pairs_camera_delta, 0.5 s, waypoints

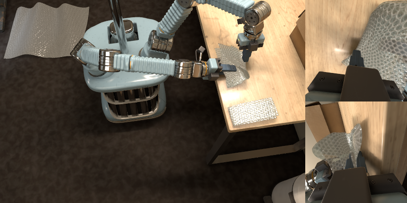R 337 -136 1194, 96 -2 27, -24 44 87, 9. L 398 -187 1204, 7 61 79, -99 14 -2, 0. Camera 1930, -4 -40 -91

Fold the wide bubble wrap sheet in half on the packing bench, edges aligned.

R: position x=+0 y=+0 z=+0 rotation rx=+0.1 ry=+0.0 rz=+0.0 grip=-3 | L: position x=+24 y=-1 z=+4 rotation rx=+0.0 ry=+0.1 rz=-0.1 grip=+1
